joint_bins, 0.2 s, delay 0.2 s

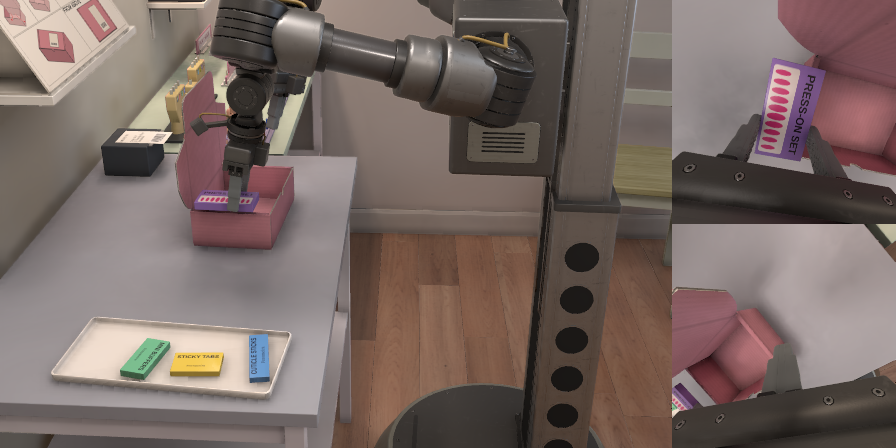R joints 107 38 -108 120 -65 -4 21, 510 -204 150, 24 16 -96, -46 -85 -26, 0. L joints 107 15 -114 109 -67 0 1, 518 117 120, 18 -1 -98, -1 -100 0, 57. Torso joints 681. Base. Camera 149 1578 798, 11 -89 -44, -99 -12 -2

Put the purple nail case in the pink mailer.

128 127 128 128 128 128 129 0 126 116 129 118 128 130 131 127 128 128 128 128
